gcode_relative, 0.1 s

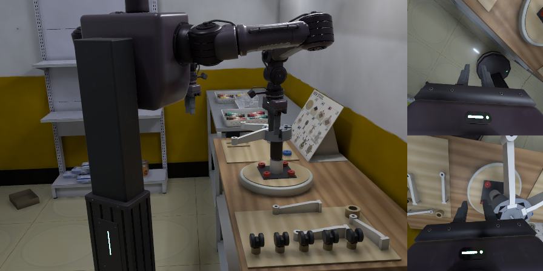R 423 -311 266, 1 0 -100, 73 69 1, 35. L 518 104 279, 0 0 -100, -44 -90 0, 25. Base. Camera -927 -746 693, 84 46 -30, 47 -88 -3

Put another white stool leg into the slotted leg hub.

T1 G91 G1 X-10.9 Y-18.2 Z-16.8 A-0.2 B0.4 C-1.8 S35.4
